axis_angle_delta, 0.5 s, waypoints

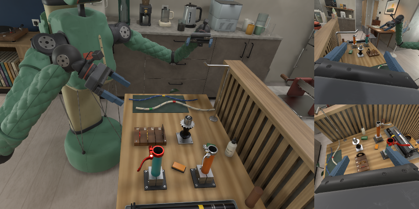R 708 -234 1084, 66 54 -53, 64 -77 0, 110. L 637 342 1116, 44 -89 -7, -89 -43 -12, 110. Camera 1176 -598 1468, -52 62 -59, 73 68 7

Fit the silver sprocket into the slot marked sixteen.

right position: 6.1 16.3 -8.3; rotation: -0.20 0.51 -0.84 2.0
left position: 0.0 0.1 0.0; rotation: 0.06 -0.99 0.10 0.1
